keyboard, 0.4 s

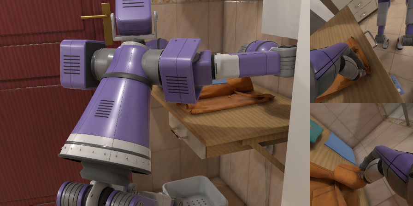R 380 375 1443, 23 87 45, -2 -45 89, 0, tips 15 49 120, 20 58 125, 4 56 124, -12 52 122. L 93 445 1361, -13 93 33, -34 -36 87, 0, tips 15 -42 123, 18 -58 125, 3 -56 124, -12 -52 122. Base. Camera 1268, -2 33 94, 100 5 0

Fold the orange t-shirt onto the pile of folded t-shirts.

R> a9 w22 q2 L> a6 w10 q2 B -4 10 -2.4
